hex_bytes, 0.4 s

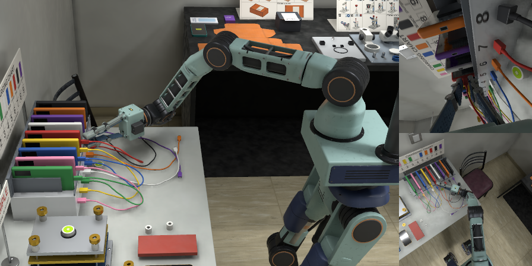R -300 918 1418, -75 2 -66, 2 100 0, 18. Base. Camera 1041, 2 53 85, 100 -4 0

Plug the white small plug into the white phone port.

7EA7F5784800800800C43800800800
